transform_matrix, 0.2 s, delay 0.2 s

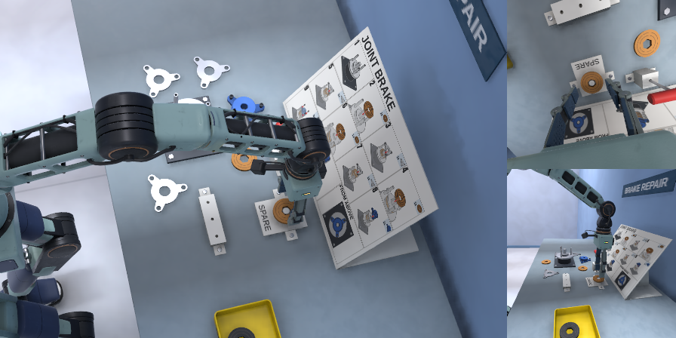R 648 -76 892, 1 0 -100, -1 100 0, 65. Base. Camera 278 -641 2384, 19 39 -90, 96 -25 9
matrix: -1.000 -0.006 0.009 0.648 -0.006 1.000 -0.001 -0.076 -0.009 -0.001 -1.000 0.892; gripper: 0.065
base: 0.000 0.000 0.000

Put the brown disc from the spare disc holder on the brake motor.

matrix: -1.000 -0.006 0.007 0.649 -0.006 1.000 -0.002 -0.075 -0.007 -0.002 -1.000 0.862; gripper: 0.071
